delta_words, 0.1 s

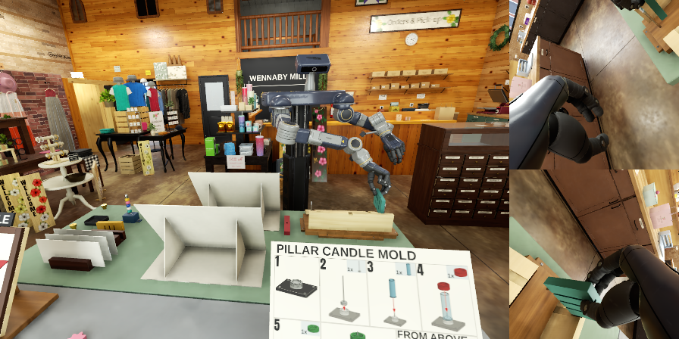R 535 430 963, -7 91 -41, 99 1 -13, 10, tips 16 32 124, 24 58 125, 6 56 125, -11 43 56, -22 42 51. L 708 347 1172, 34 94 0, -1 0 100, 24, tips 15 -27 124, 24 -66 125, 6 -66 125, -10 -40 66, -21 -39 60. Base. Camera 1446, -1 30 95, 100 3 0

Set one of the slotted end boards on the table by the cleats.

R up 1 close 10t499508498i500498499m500494497r500500500l501500500 L right 0 open 1t500500500i500500501m500500500r500499500l500500499 B500500500
